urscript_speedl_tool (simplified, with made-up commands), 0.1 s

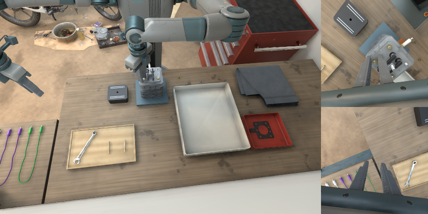R -513 586 355, 0 100 0, 91 0 -41, 33. L -75 629 465, 0 100 0, 52 0 85, 18. Base. Camera 813, 2 90 44, 100 -2 0

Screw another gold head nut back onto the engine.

right: speedl(in_tool([0.000, 0.000, 0.000, 0.00, 0.00, 0.00]), a=5)
right: rq_move(189)
left: speedl(in_tool([-0.002, -0.019, 0.005, -0.03, 0.02, -2.06]), a=5)
left: rq_move(220)
set_base([0.000, 0.000, 0.00])
